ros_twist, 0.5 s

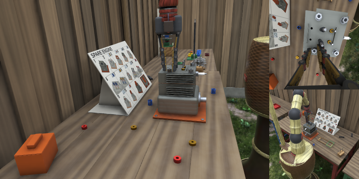R 527 325 204, -1 -1 -100, -99 -16 1, 21. Base. Camera 405 1088 381, 31 -89 -33, -95 -31 -7

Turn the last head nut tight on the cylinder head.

twist: {linear: {x: -0.001, y: 0.001, z: 0.000}, angular: {x: 0.01, y: -0.01, z: 0.09}}
gripper: {position: 0.008}
cmd_vel: {linear: {x: 0.000, y: 0.000}, angular: {z: 0.000}}
